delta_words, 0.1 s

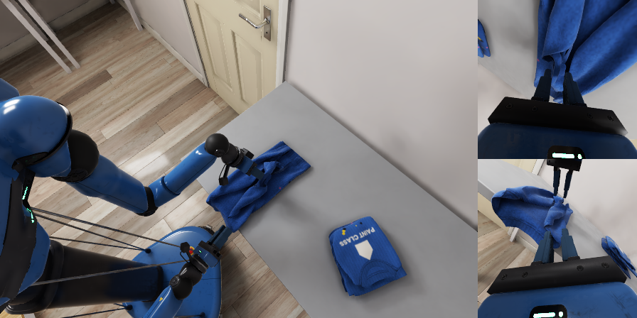R -137 953 188, 61 11 79, 59 -73 -35, 20. L -20 919 385, 52 85 -9, -62 45 64, 26. Base. Camera 985, -8 90 44, 100 9 0

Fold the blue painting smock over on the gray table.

R up 3 near 1 tipaway 1 cw 1 tipleft 2 L up 3 cw 1 B500500500
